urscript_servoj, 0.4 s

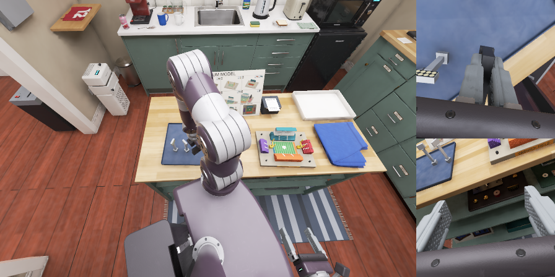R joints 31 53 23 139 -86 -63 153, 251 -88 194, 29 87 -39, 90 -38 -19, 94. L joints 96 5 56 113 68 9 34, 62 416 147, 16 5 -99, 30 -95 0, 13. Torso joints 838. Base. Head 67 60. Camera -51 46 862, 20 47 -86, 92 -38 1
servoj([0.5441, 0.9321, 0.4094, 2.4236, -1.4947, -1.1053, 2.6696]) # right
rq_move(0) # right
servoj([1.6684, 0.0916, 0.9821, 1.9804, 1.1864, 0.1656, 0.5986]) # left
rq_move(220) # left
set_torso([0.838])
set_base([0.000, 0.000, 0.0000])
set_head([1.1768, 1.0454])

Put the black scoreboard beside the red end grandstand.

servoj([0.5437, 0.9319, 0.4100, 2.4243, -1.4947, -1.1055, 2.6688]) # right
servoj([1.2002, -0.0824, 1.1352, 1.9714, 1.5828, 0.1077, 0.8691]) # left
rq_move(255) # left
set_head([1.1747, 1.0457])
